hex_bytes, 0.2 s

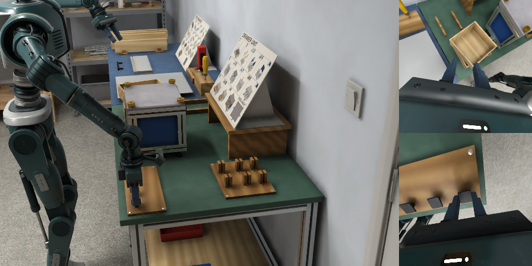R -210 783 1267, 0 100 0, 19 0 -98, 29. L -390 490 2186, 56 77 -31, -48 0 -88, 38. Base. Camera 1641, -1 41 91, 100 2 0

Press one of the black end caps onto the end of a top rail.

7F3795710800800800FFF800800800800800800A86800800800
